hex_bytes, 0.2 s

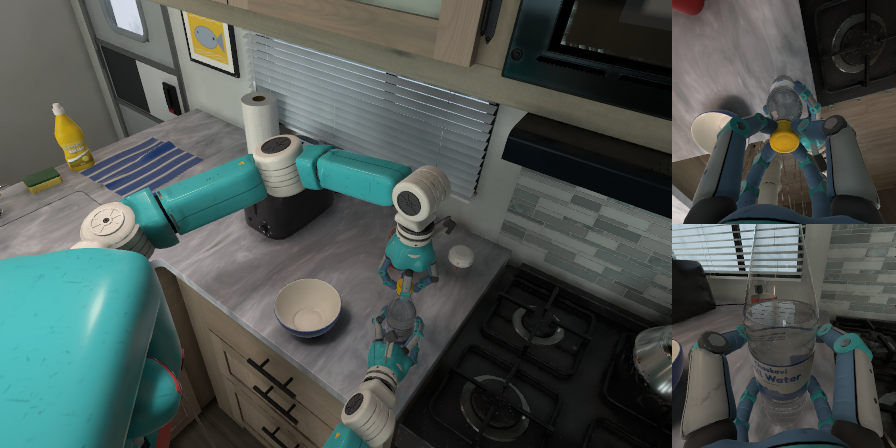R 141 735 539, 37 11 92, 64 70 -33, 78, tips 0 -48 124, 42 0 123, 0 44 123, -46 0 123. L 135 606 537, 0 100 0, 98 0 -18, 24, tips 0 19 120, 18 0 120, 0 -18 120, -19 0 120. Camera 819, 1 65 76, 100 -1 0

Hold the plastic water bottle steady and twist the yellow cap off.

7FD7FD8028087F58018098008008007F48007FB8008008008008008007FB8008007F67FC42DED6800800800800800800800800800800800800
